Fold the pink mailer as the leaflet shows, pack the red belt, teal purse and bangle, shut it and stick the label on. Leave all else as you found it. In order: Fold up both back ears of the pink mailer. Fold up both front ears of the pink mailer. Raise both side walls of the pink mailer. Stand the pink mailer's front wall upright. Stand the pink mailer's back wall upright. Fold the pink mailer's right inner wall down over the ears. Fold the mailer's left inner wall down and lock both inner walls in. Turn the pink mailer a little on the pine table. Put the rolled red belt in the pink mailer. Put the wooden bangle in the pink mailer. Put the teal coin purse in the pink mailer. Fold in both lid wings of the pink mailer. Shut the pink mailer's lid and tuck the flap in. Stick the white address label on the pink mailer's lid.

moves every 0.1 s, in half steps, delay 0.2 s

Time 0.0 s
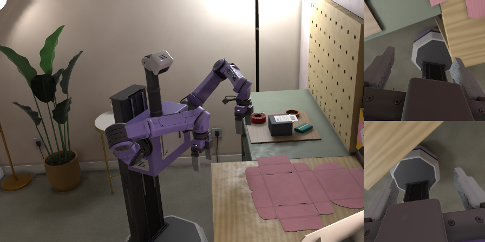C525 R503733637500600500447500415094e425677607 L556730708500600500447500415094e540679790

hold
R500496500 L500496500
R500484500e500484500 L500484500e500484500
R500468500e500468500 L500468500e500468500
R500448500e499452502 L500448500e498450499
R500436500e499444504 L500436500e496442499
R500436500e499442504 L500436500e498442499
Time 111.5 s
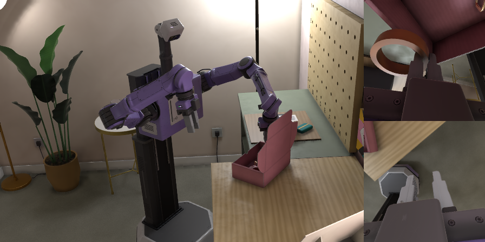C525 R497682618515598490450499413028e416668636 L580741692497596527400500490010e569670758

hold
hold
hold
L498500499
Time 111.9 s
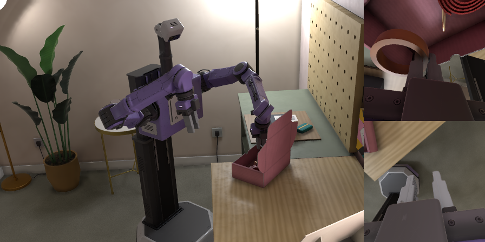C525 R496682617515598490450499413028e416668636 L571741681498596526400500491010e563673749

hold
hold
L500532500
L500564500
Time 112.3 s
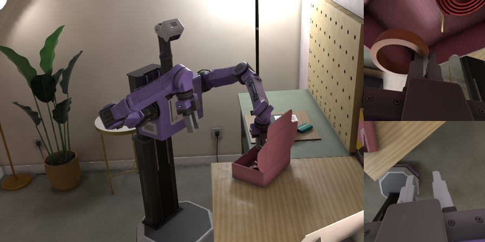C525 R497682618515598490450499413028e416668636 L571741681497597526400500491010e563673749

L500596500500502500500
L503606499e509554488
L501598498e508554490
L500578500
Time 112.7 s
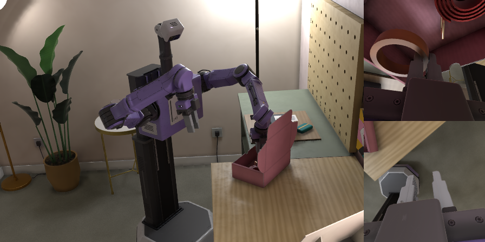C525 R496681618515598490450499413028e416668636 L571749681497596526400500491010e563676748

L500550500
hold
hold
hold
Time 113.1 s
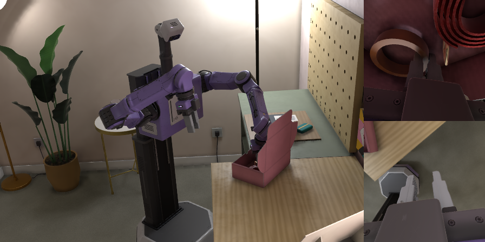C525 R497682618515598490450499413028e416668636 L571762681498596526400500492010e564683746

hold
hold
L499500502500500500512
L499498502
L500486500
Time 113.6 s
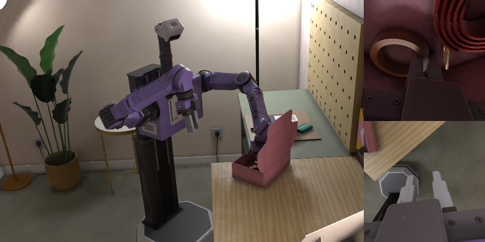C525 R496682618515598490450499413028e416668636 L571763681498597526400500492010e564684746

L500468500
L500432500
L500400500
L500388500
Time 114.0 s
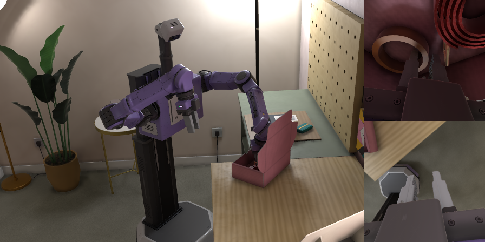C525 R497682618515598490450499413028e416668636 L571761681498597526400500492022e564683746

L499396502e493452512
L499428502
hold
hold
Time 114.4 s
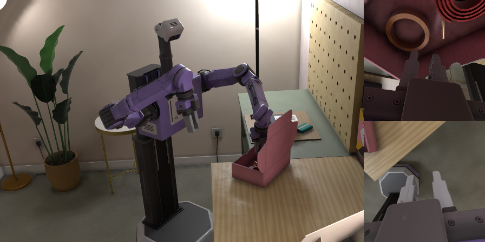C525 R496681618515598490450499413028e416668636 L571745681498597526400500492022e563675748

hold
hold
hold
L529498530495510502540
L561496564490522503540
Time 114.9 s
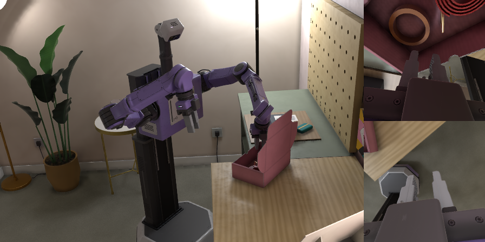C525 R497682618515598490450499413028e416668636 L571741681498597526400500492022e563673749

L593492598485534505540e577488619
L610492617485540507516e580500644
L617492626482542508500
L620492629482544508500
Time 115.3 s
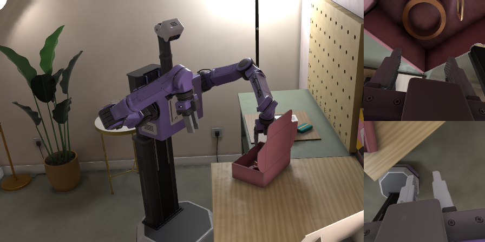C525 R496682617515598490450499413028e416668636 L580741690499598521400498503078e569671758

L618490628482544508500e546524650
L618490628484546509500e533536643
L620490629484546509500
L619492631482546508500
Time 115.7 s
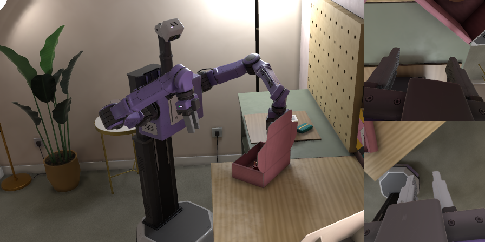C525 R497682618515598490450499413028e416668636 L598739710498599511404495527078e580673782

L619492631482544508500
L619492631482544508500e499540594
L620490629483544506500e494538577
L619492631483544506500e495534558
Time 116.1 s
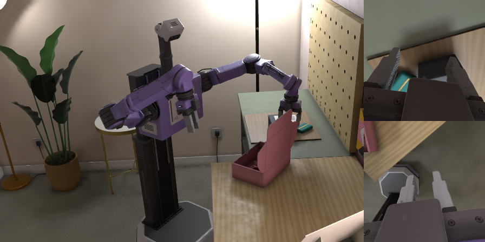C525 R497682618515598490450499413028e416668636 L617738730495600502414494550078e582679802

L617496630483546506500e496530539
L612502626483544506500e503526516
L594522606485538507500
L571540583490530505500
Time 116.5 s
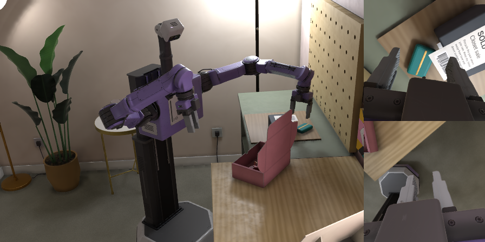C525 R497681618515598490450499413028e416668636 L636737750490599494429497570078e582684812

L544538549
hold
L508510507498504499500
hold
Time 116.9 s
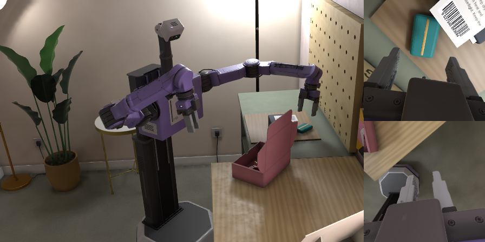C525 R497681618515598490450499413028e416668636 L647742763486598490440500580078e583688812

L500500500
hold
L499504497
L495528496
L490558492502498501500
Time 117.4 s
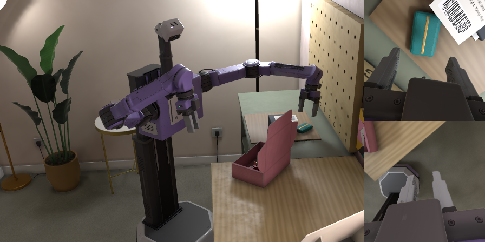C525 R497681618515598490450499413028e416668636 L647742764486598489441500581078e583689812

L486584491
L485596488500498500500
L487590489
L488576491
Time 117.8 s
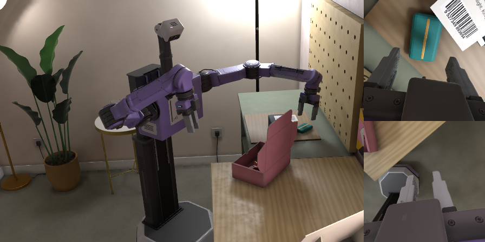C525 R496681618515598490450499413028e416668636 L646749763486598490441500580078e583691812

L491550495
hold
hold
hold
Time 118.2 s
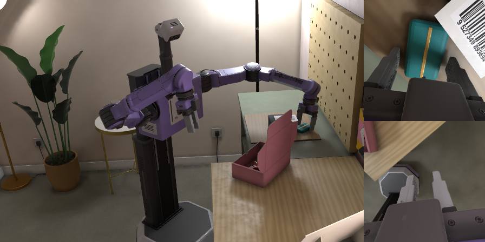C525 R497681618515598490450499413028e416668636 L644762761486598490440500580078e583694812

hold
L500502500500498500469
hold
hold
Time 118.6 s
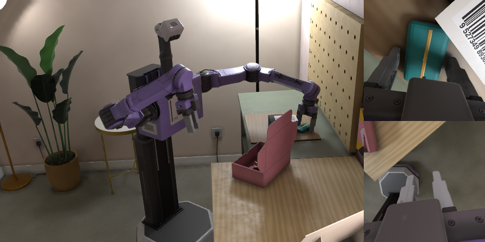C525 R496682618515598490450499413028e416668636 L644763761486598490440500580078e583695812

L500502500500500500500
hold
hold
L501500498
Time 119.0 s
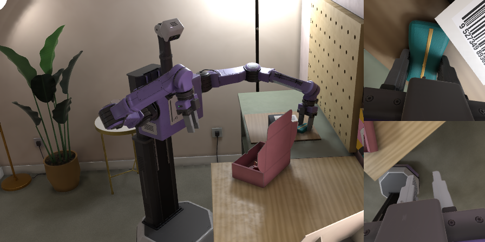C525 R496682618515598490450499413028e416668636 L644763761486599490440500580048e583695812

L504492495
L511480489e502504488
L523462472500500500497e509500459
L535446458500500500496
L537428441
L528430444
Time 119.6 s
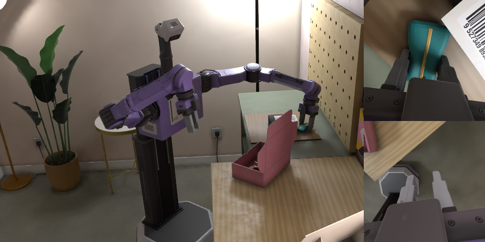C525 R497681618515598490450499413028e416668636 L646761759486599490440500580046e583695810

L515450461
hold
hold
L502498501500500500503
